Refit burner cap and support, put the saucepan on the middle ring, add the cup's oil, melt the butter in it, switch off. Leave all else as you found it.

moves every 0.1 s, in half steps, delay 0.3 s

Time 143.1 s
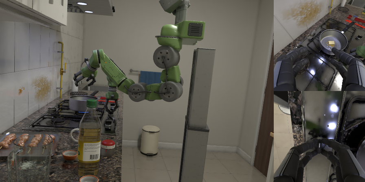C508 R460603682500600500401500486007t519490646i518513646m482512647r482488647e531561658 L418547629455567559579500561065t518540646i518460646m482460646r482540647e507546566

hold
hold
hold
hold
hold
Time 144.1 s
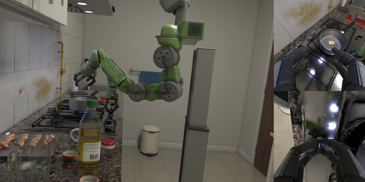C508 R460603682500600500401500486007t519490646i518513646m482512647r482488647e531561658 L418547629455567559579500561065t518540646i518460646m482460646r482540647e507546566

hold
hold
hold
hold
hold
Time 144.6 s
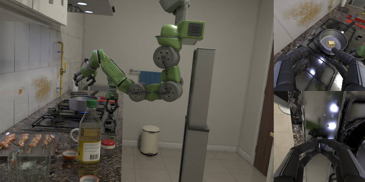C508 R460603682500600500401500486007t519490646i518513646m482512647r482488647e531561658 L418547629455567559579500561065t518540646i518460646m482460646r482540647e507546566

hold
hold
hold
hold
hold
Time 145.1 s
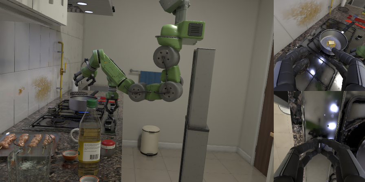C508 R460603682500600500401500486007t519490646i518513646m482512647r482488647e531561658 L418547629455567559579500561065t518540646i518460646m482460646r482540647e507546566

hold
hold
hold
hold
hold
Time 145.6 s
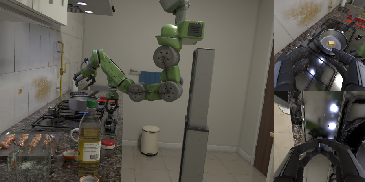C508 R460603682500600500401500486007t519490646i518513646m482512647r482488647e531561658 L418547629455567559579500561065t518540646i518460646m482460646r482540647e507546566

hold
hold
hold
hold
hold
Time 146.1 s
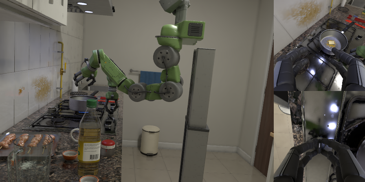C508 R460603682500600500401500486007t519490646i518513646m482512647r482488647e531561658 L418547629455567559579500561065t518540646i518460646m482460646r482540647e507546566

hold
hold
hold
hold
hold
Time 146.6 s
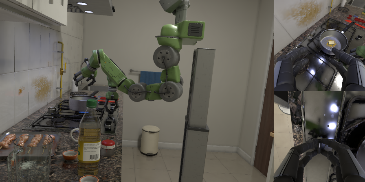C508 R460603682500600500401500486007t519490646i518513646m482512647r482488647e531561658 L418547629455567559579500561065t518540646i518460646m482460646r482540647e507546566

hold
hold
hold
hold
hold
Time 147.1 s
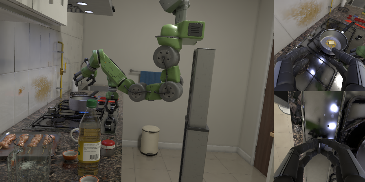C508 R460603682500600500401500486007t519490646i518513646m482512647r482488647e531561658 L418547629455567559579500561065t518540646i518460646m482460646r482540647e507546566

hold
hold
hold
hold
hold
